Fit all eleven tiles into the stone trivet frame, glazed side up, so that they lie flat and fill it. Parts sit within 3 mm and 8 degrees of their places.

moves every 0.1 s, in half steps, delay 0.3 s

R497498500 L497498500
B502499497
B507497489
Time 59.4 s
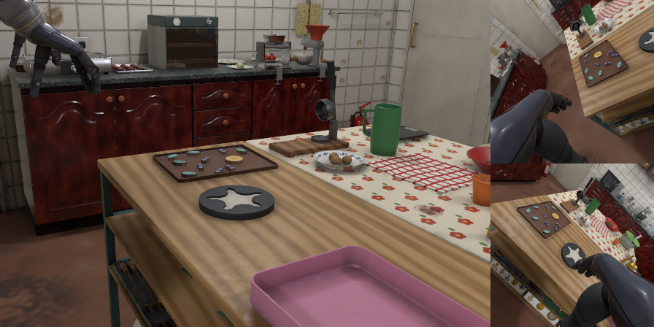C518 R407544500500600500576500565096t515488623i521606624m504606625r487607622l472604602e349557483 L358541586500600500424500435096t515512623i521394624m504394625r487393622l472396602e293553569

B515494477
L503502500 B522491466
B529489456
B535486447
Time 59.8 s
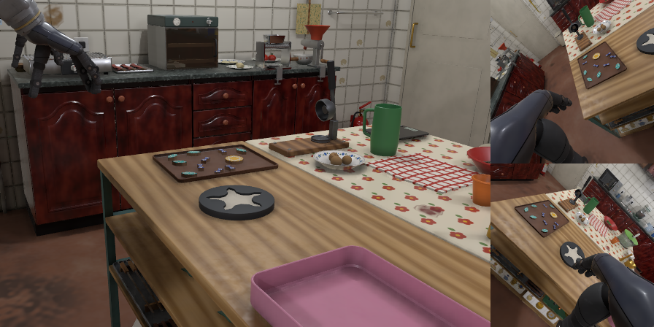C518 R408543498500600500578500563096t515488623i521606624m504606625r487607622l472604602e351557483 L361541585500600500422500437096t515512623i521394624m504394625r487393622l472396602e296553569

B539483440
B543481434
B546480428
B548478425
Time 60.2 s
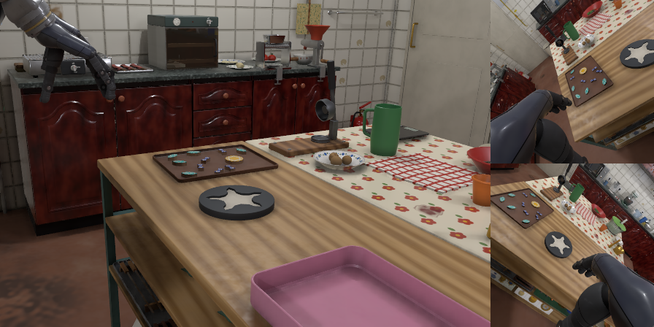C518 R420544485500600500586500551096t515488623i521606624m504606625r487607622l472604602e359557478 L386541577500600500414500449096t515512623i521394624m504394625r487393622l472396602e316553571

B548478424
B548478424
B547479426
B545480430
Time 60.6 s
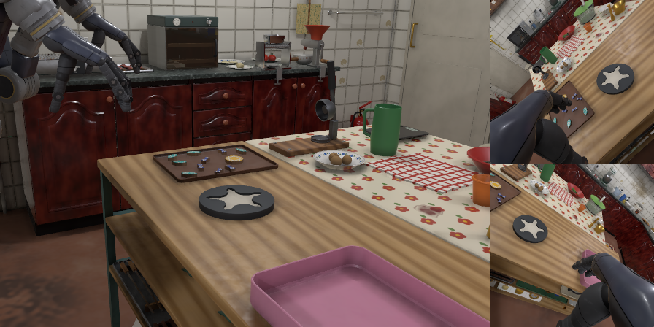C518 R433544460500600500595500531096t515488623i521606624m504606625r487607622l472604602e372557468 L421541558500600500405500469096t515512623i521394624m504394625r487393622l472396602e350553568

B541482436
B537484442
B532486450
B526489460
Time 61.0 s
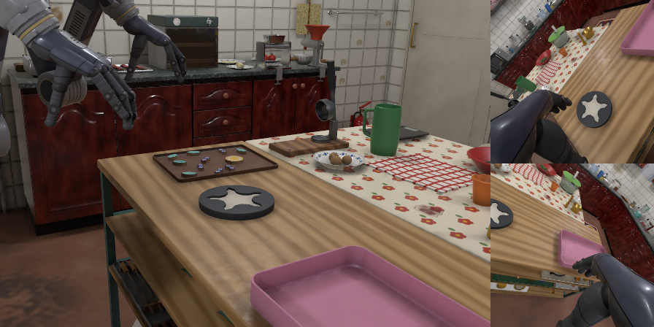C518 R441544433500600500600500509096t515488623i521606624m504606625r487607622l472604602e383557454 L451541531500600500400500491096t515512623i521394624m504394625r487393622l472396602e384553557

B520492470
B513495481
B505498492
hold
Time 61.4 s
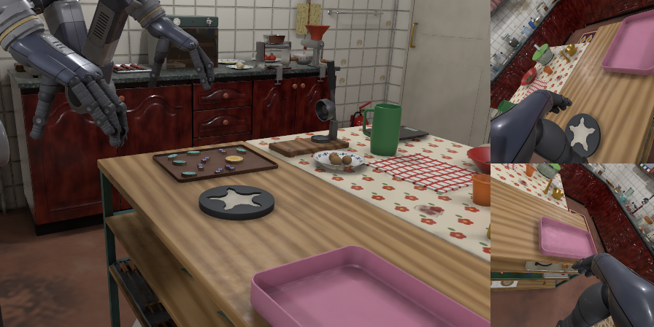C518 R442544415500600500600500494096t515488623i521606624m504606625r487607622l472604602e388557444 L466541511500600500400500506096t515512623i521394624m504394625r487393622l472396602e406553545

hold
hold
hold
hold
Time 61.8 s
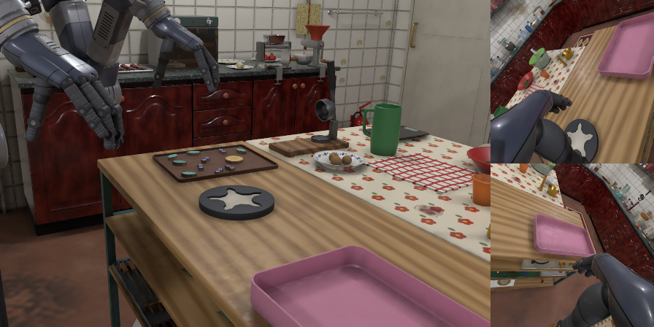C518 R442544413500600500600500492096t515488623i521606624m504606625r487607622l472604602e389557441 L468541508500600500400500508096t515512623i521394624m504394625r487393622l472396602e410553542

hold
hold
hold
R497502502 L497502502
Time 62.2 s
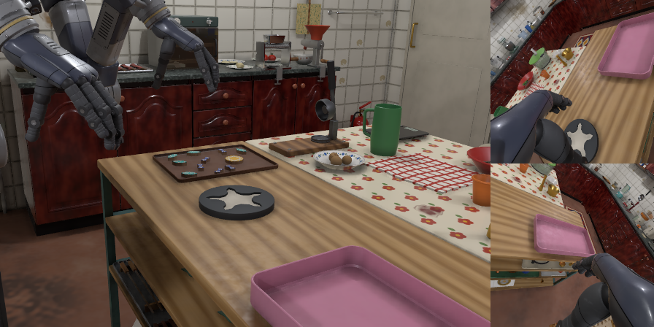C518 R442544412500600500600500492096t515488623i521606624m504606625r487607622l472604602e389557441 L468541507500600500400500508096t515512623i521394624m504394625r487393622l472396602e410553542

R498512501e500512500 L498512501e500512500
R500526503e503528498 L498526501e502528499
R500540503e500540500 L500540503e500540500
R498548501e495544506 L500548503e495544503
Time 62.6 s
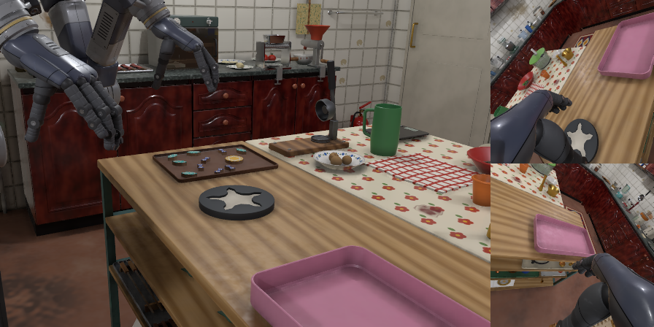C518 R442544412500600500600500492096t515488623i521606624m504606625r487607622l472604602e389557441 L468542508500600500400500508096t515512623i521394624m504394625r487393622l472396602e410553542

R497546502e495542506 L498548501e495544503
R497542502e497540502 L497544502e497542502
R498538501e500540500 L497540502e500540500
R498538501e502540499 L498538501e502540499
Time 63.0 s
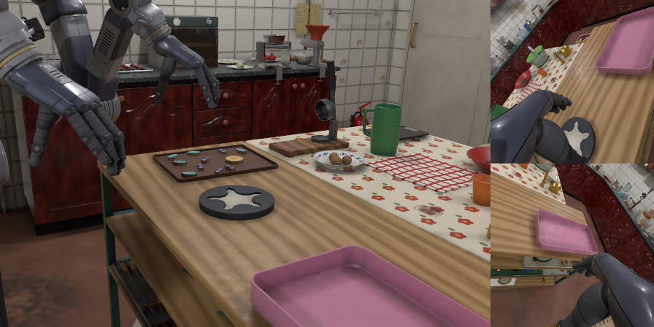C518 R442554413500600500600500492096t515488623i521606624m504606625r487607622l472604602e388565442 L468551508500600500400500508096t515512623i521394624m504394625r487393622l472396602e410561542

R498538501e502540499 L498538501e502540499
R498538501e502540499 L498538501e502540499
R498538501e502540499 L498538501e502540499
R498530501e507538493 L498530501e508536497
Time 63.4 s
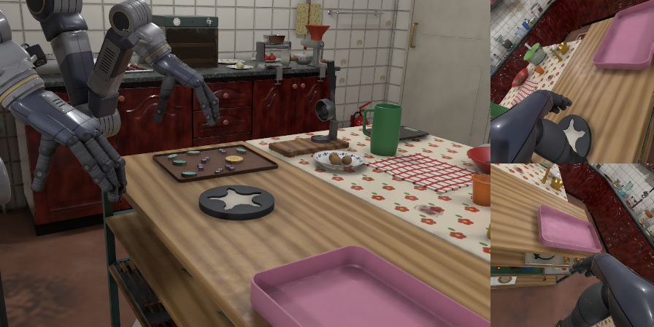C518 R442563413500600500600500492096t515488623i521606624m504606625r487607622l472604602e388574443 L468561508500600500400500508096t515512623i521394624m504394625r487393622l472396602e409570542

R498518501e512528489 L497518502e511526495
hold
hold
R497498502
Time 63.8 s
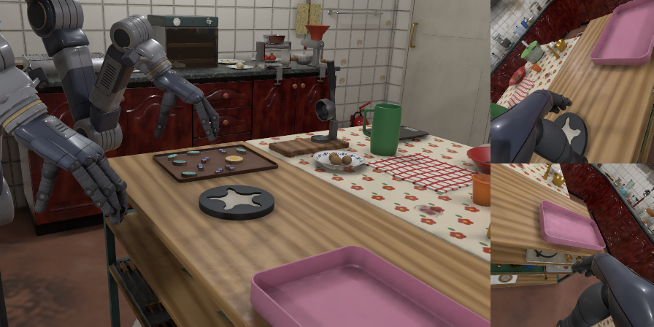C518 R442571412500600500600500492096t515488623i521606624m504606625r487607622l472604602e388583442 L468568508500600500400500508096t515512623i521394624m504394625r487393622l472396602e410579542

hold
hold
hold
Li498500500m500512501r500507501l500501500
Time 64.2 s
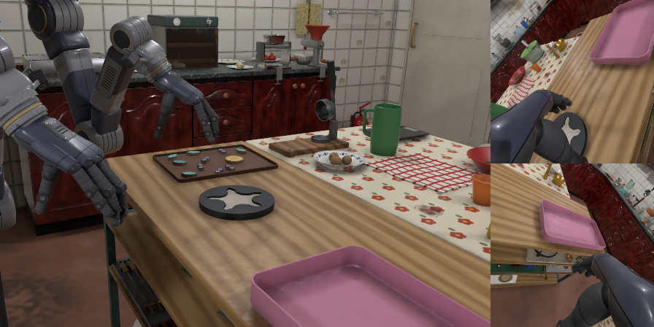C518 R442571413500600500600500492096t515488623i521606624m504606625r487607622l472604602e389584441 L468568508500600500400500508096t515512623i521394624m504394625r487393622l472396602e411580542

Li496500500m500543488r500533498l502518507
Li495500500m501559464r502561474l505549500
Lm502544454r502555453l507563475
Li498500500m502520465r504531452l505544455
Lr502506471l503516461
Lm500502493r500501491l501501482
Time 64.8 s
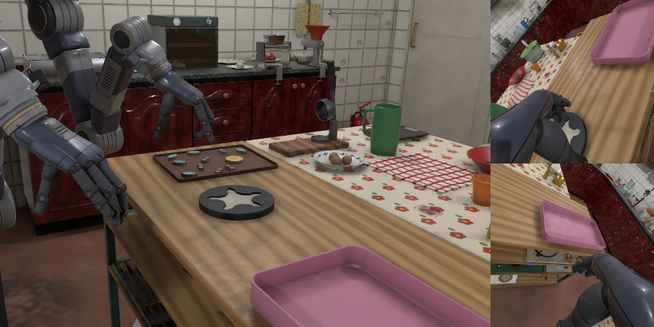C518 R442571413500600500600500492096t515488623i521606624m504606625r487607622l472604602e389584441 L468569508500600500400500508082t515512623i517394624m504436613r486429618l473417609e410580542

Lm500501495r500500494l501500493
L500502507500496500500t500493501i500507501m500500497l501500495
L503506522500490500500t500488501i500511501r500500497
L507512541500486500500t500487501i500512501
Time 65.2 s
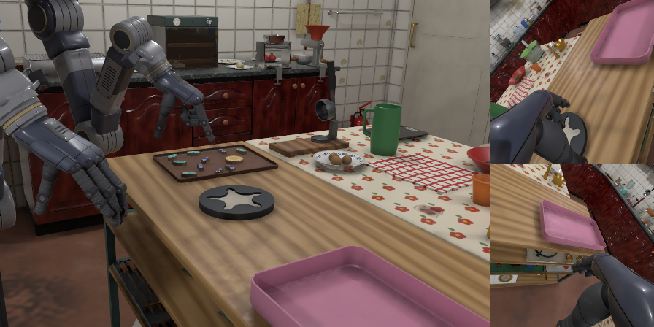C518 R442571413500600500600500492096t515488623i521606624m504606625r487607622l472604602e389584441 L468569508500600500400500508072t515512623i516395624m506456578r490459570l478461564e410580542

L509520562500482500500t500496501i500505501
L514528578500478500500t500485501i500516501m500500498r500500498l500499498
L517532591500478500500t500497500i500502500m500500499r500501500l500499500
L519534597500478500500t500486500i500513500m500500498r500500499l500500499
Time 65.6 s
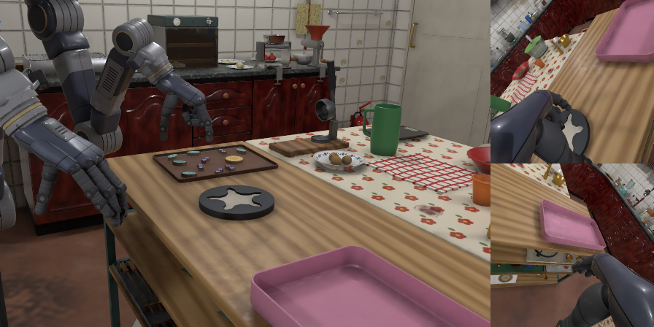C518 R442571412500600500600500492096t515488623i521606624m504606625r487607622l472604602e389584441 L469570512500600500400500502055t515501624i516405625m506456575r490460566l479461560e409581543

L518534598500478500500t500504499i500496499m500500501r500500501l500500501
L516534596502478499500t500496500i500505500
L518534595502478499500t500505499i500494499
L519534597502478499500
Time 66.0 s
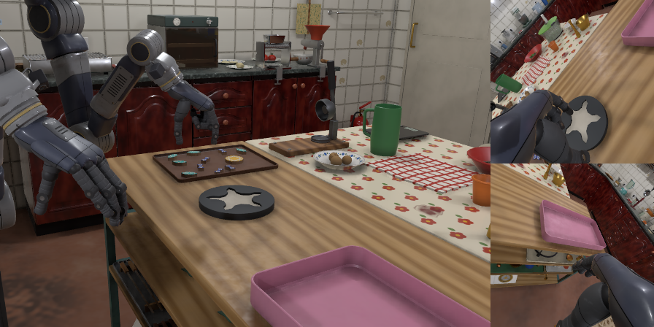C518 R442571413500600500600500492096t515488623i521606624m504606625r487607622l472604602e389584441 L473577531499600500401499485042t515493625i516414626m506456573r490460565l479461559e402584550

L519534597500478497500
L516534596500478500500
L518532595500478500500
L519532597502478499500
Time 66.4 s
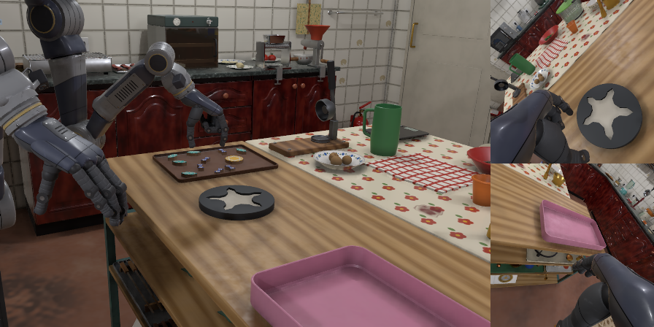C518 R442571413500600500600500492096t515488623i521606624m504606625r487607622l472604602e389584441 L478585553499600500405499468043t515493624i515413625m506456574r490460566l478461559e396585553

L518534595502478499500
L518534595500476497500
L519532597500476497500
L518532595502478499500
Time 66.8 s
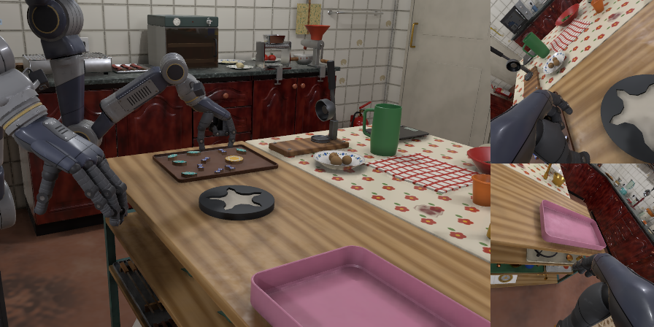C518 R442571413500600500600500492096t515488623i521606624m504606625r487607622l472604602e389584441 L482593574499600500412499453046t515495624i515412625m506456574r490460566l478461559e396585554

L518534595502478499500
L519534597502478499500
L519532597502478499500
L519530589502478499500
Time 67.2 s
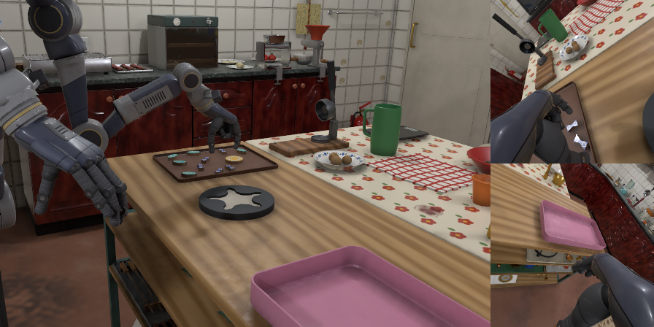C518 R442571413500600500600500492096t515488623i521606624m504606625r487607622l472604602e389584441 L487600595500600500422499438046t515495624i515412625m506456574r490460566l478461559e401584556

L517528583502478499500
L514524571502478499500
L510516556502480499500
L508510539502484499500
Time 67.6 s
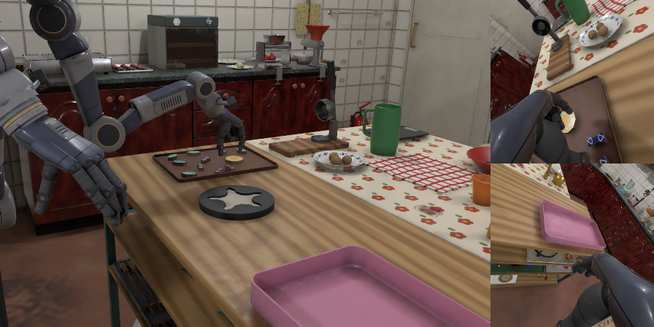C518 R442571413500600500600500492096t515488623i521606624m504606625r487607622l472604602e389584441 L491608617500600500433499426046t515495624i515412625m506456574r490460566l478461559e410582559

L505506521502488499500
L503504510500492500500
hold
hold
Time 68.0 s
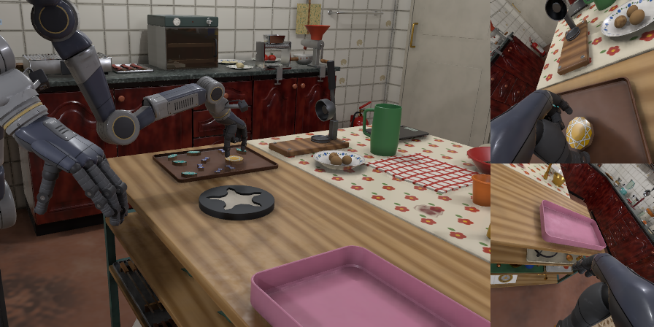C518 R442571413500600500600500492096t515488623i521606624m504606625r487607622l472604602e389584441 L494613630500600500445500417046t515495624i515412625m506456574r490460566l478461559e417578563

L497498500
hold
hold
hold
L497498500
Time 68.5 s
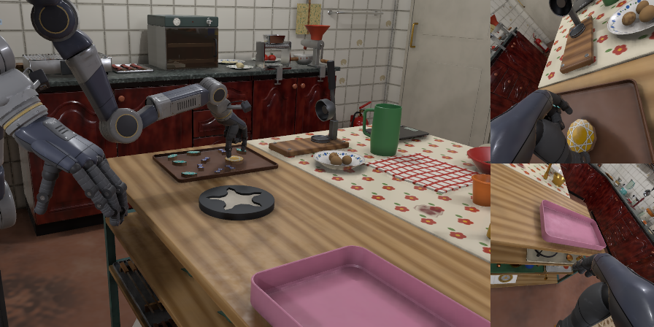C518 R442571413500600500600500492096t515488623i521606624m504606625r487607622l472604602e389584441 L494613631500600500448500415046t515495624i515412625m506456574r490460566l478461559e419578563

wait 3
L499502498
L498508497500498500500
L498510497
L497510500
L498510501
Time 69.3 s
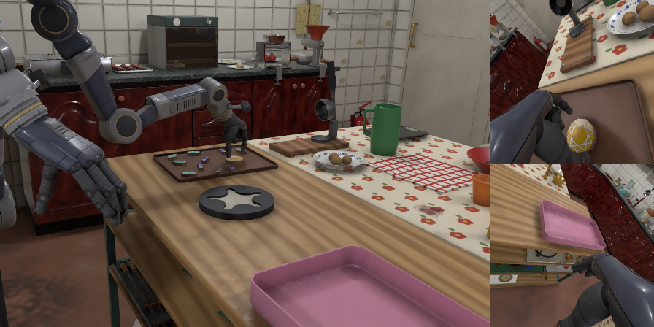C518 R442571413500600500600500492096t515488623i521606624m504606625r487607622l472604602e389584441 L494614631500600500448500415046t515495624i515412625m506456574r490460566l478461559e418578563

L498510501
L498508501
L497506500
L497506500
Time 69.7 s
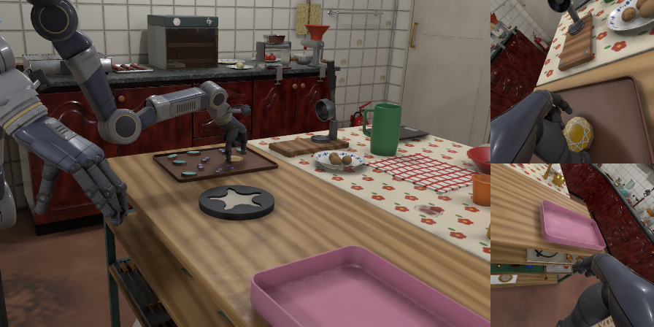C518 R442571413500600500600500492096t515488623i521606624m504606625r487607622l472604602e389584441 L494616631500600499448499414046t515495624i515412625m506456574r490460566l478461559e418578563

L499506498
L499504498
L497504500
L498506501
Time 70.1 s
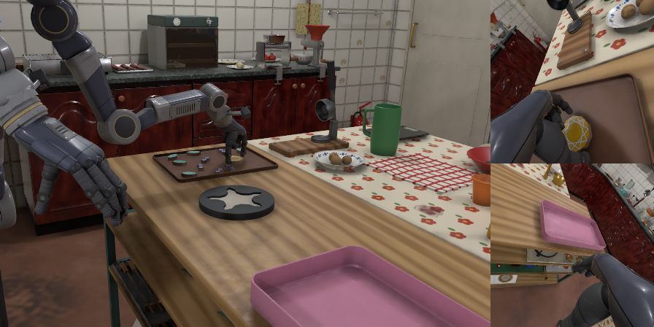C518 R442571413500600500600500492096t515488623i521606624m504606625r487607622l472604602e389584441 L494618631500600500448499414046t515495624i515412625m506456574r490460566l478461559e417578563

L498506501
L497504500
L497506500
L499510498i499500500
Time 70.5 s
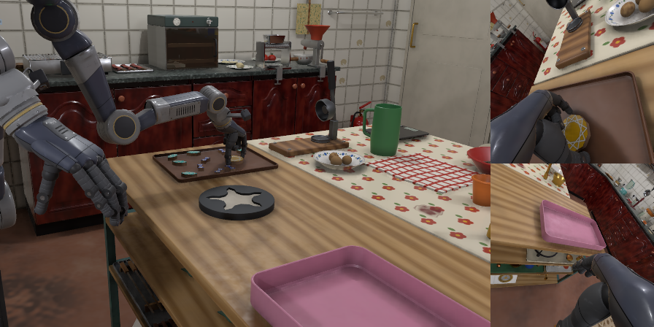C518 R442571413500600500600500492096t515488623i521606624m504606625r487607622l472604602e389584441 L494620631500600500448500414046t515495624i515412625m506456574r490460566l478461559e417579563

L498500501500500500500
L497498500i499500501
Li500500501
hold
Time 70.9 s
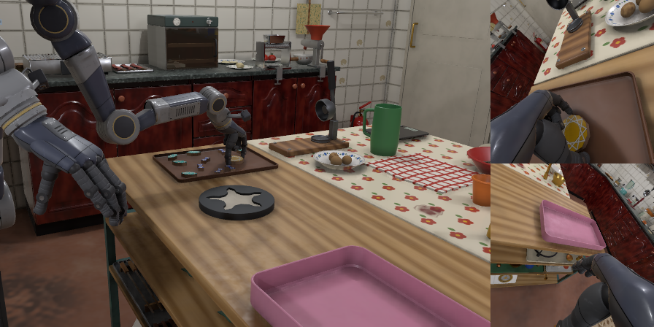C518 R442571413500600500600500492096t515488623i521606624m504606625r487607622l472604602e389584441 L494620631500600500448500414046t515495624i515412625m506456574r490460566l478461559e417579563

L497500500
hold
Li501500499
hold
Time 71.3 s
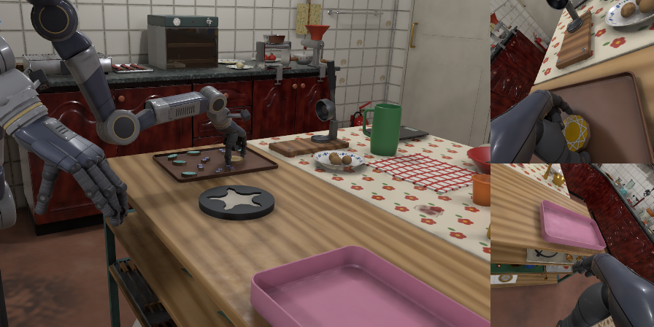C518 R442571413500600500600500492096t515488623i521606624m504606625r487607622l472604602e389584441 L494620631500600500448500414046t515495624i515411626m506456574r490460566l478461559e417579563

L500500500t500497500
Lt500494500i500506500
Li500507500
Lt500495500
Lt500495500i500506500
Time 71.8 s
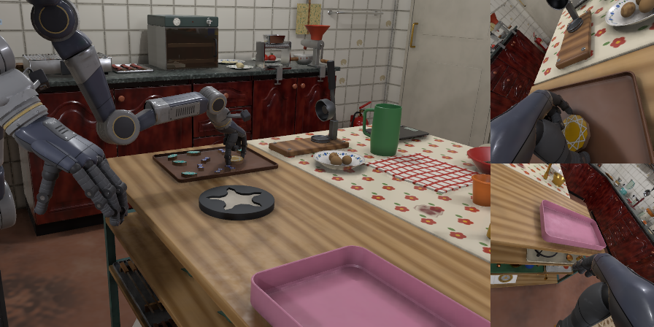C518 R442571413500600500600500492096t515488623i521606624m504606625r487607622l472604602e389584441 L494620631500600500448500414046t515495624i515411625m506456574r490460566l478461559e417579563

Li500506500
Lt500501500
Lt500497500i500503500
Lt500492500i500507500m500500497r500500497l501500498
Lt500490500
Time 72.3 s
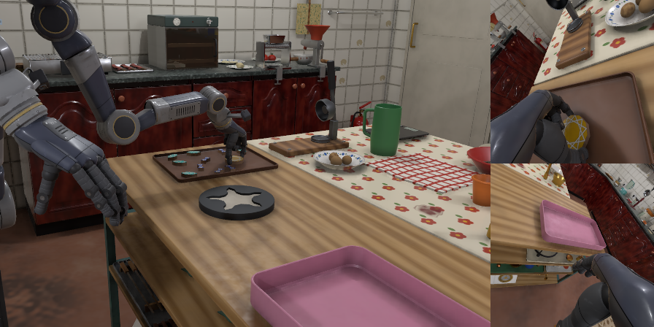C518 R442571413500600500600500492096t515488623i521606624m504606625r487607622l472604602e389584441 L494620631500600500448500414036t515489624i515419625m506456574r490460566l478461559e417579563

Lt501490500i501509500m500500497r500500497l501500497
Lm500500497r500500497
Li501510499m500500497r500500497l500500498
Lt500491499m500500497r500500497l500500498
hold
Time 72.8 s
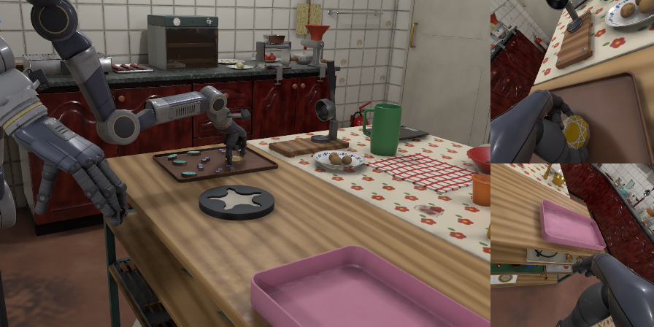C518 R442571413500600500600500492096t515488623i521606624m504606625r487607622l472604602e389584441 L494619631500600500448500414035t515488625i515419625m506456571r490460563l479460557e417579563

L499498498m500500497r500499497l500499498
L499488498
L499472498m500500497r500499498l500499498
L499464488
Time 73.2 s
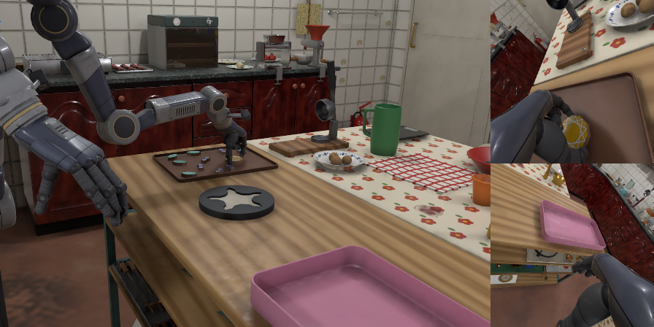C518 R442571413500600500600500492096t515488623i521606624m504606625r487607622l472604602e389584441 L494619631500600500448500414035t515488624i515420625m506456568r490460560l479460554e417579563

L499464471500502500500m500499498r499499498l500499498
L502470447
L502476427500504500500
L504486412m500500499r500498499
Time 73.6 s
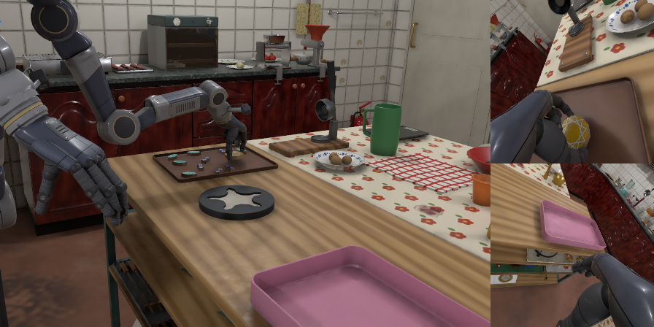C518 R442571413500600500600500492096t515488623i521606624m504606625r487607622l472604602e389584441 L494614629500600500448500414035t515488624i515420625m506456564r490459558l478459552e417579562

L503494400498504501500
L502498396
L503498397500504500500
L503498397500504500500
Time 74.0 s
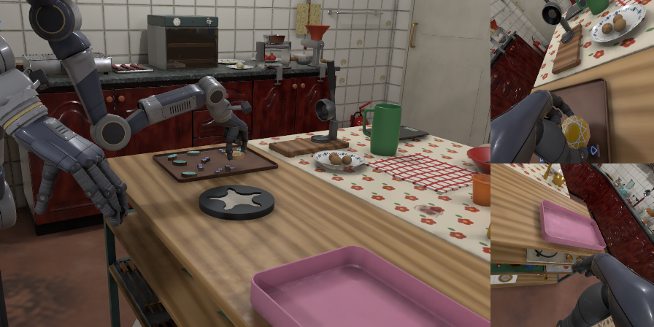C518 R442571413500600500600500492096t515488623i521606624m504606625r487607622l472604602e389584441 L495610612500600500446500416035t515488624i515420625m506455563r490458556l478458551e413581558

L503500397498504501500
L503498397
L502498396498504501500
L501500397
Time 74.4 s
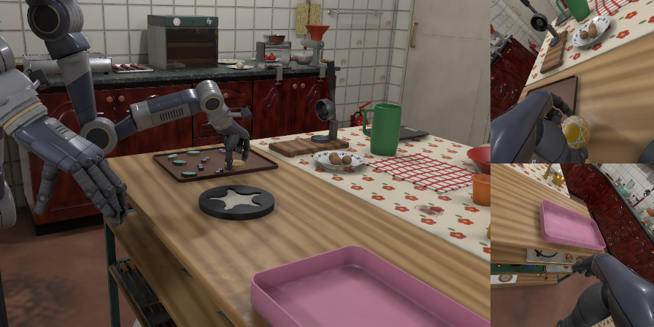C518 R442571413500600500600500492096t515488623i521606624m504606625r487607622l472604602e389584441 L496610588500600500444500417035t515488624i515420625m506455563r490457556l478458551e407583553

L502500398500504500500
L504502404500504500500
L503508414
L502512430498504501500
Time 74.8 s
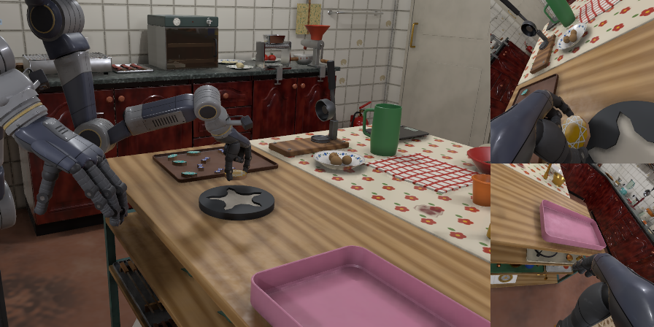C518 R442571413500600500600500492096t515488623i521606624m504606625r487607622l472604602e389584441 L497610565500600500442500419035t515488624i515420625m506455563r490457556l478458551e406583550

L499510447
L500508466
L499506481500502500500
L499508491
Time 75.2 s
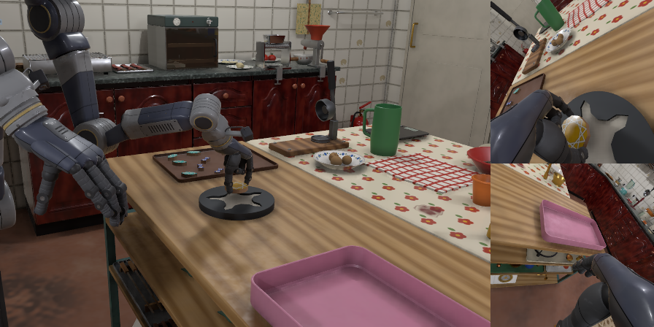C518 R442571413500600500600500492096t515488623i521606624m504606625r487607622l472604602e389584441 L497612547499600500440500420035t515488624i515420625m506455563r490457556l478458551e407582546

L499512498
L498510501
hold
hold
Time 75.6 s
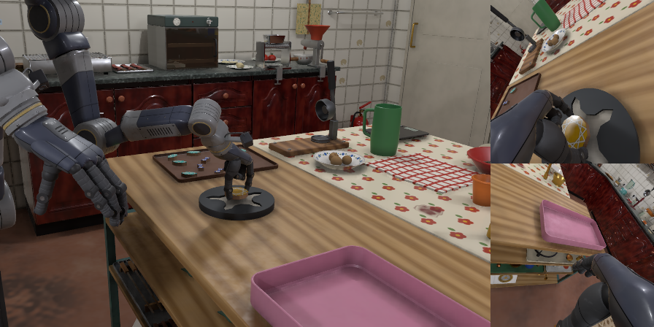C518 R442571413500600500600500492096t515488623i521606624m504606625r487607622l472604602e389584441 L498614543499600500439500421035t515488624i515420625m506455563r490457556l478458551e408582545

hold
L500502503
L501508504
L501510504
L500506503
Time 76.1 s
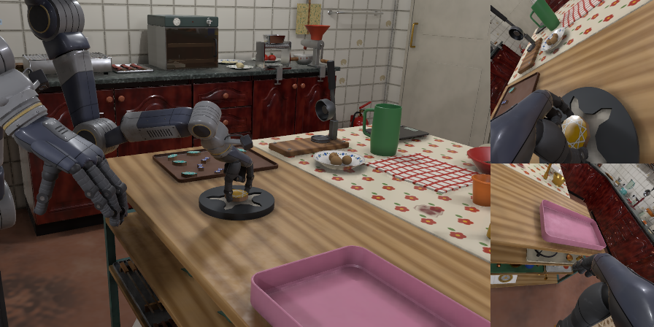C518 R442571413500600500600500492096t515488623i521606624m504606625r487607622l472604602e389584441 L498615543499600500439500421035t515488624i515420625m506455563r490457556l478458551e408582545

L498502501
hold
hold
Lt500493500i500507500
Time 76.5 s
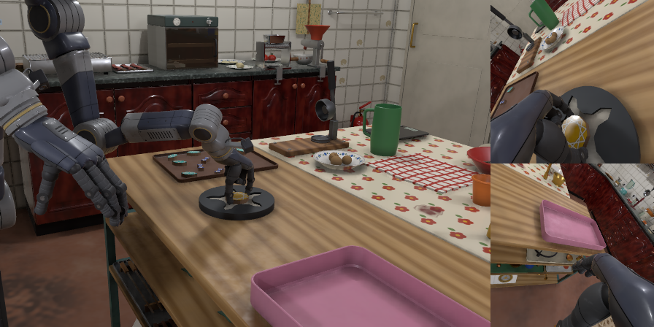C518 R442571413500600500600500492096t515488623i521606624m504606625r487607622l472604602e389584441 L498617544499600500439500421035t515488624i515420625m506455563r490457556l478458551e408582545

Lt500498500i500502500
Lt500501500i500499500
Lt500502500i500498500
Lt500503500i500497500
Lt500502500
L498498501t500501500m500500501r500501501l500500501
L498486501m500501505r500502504l501502503
L498472501t500499500m500502507l501502505
L498468501m500501507r500501507l500501503
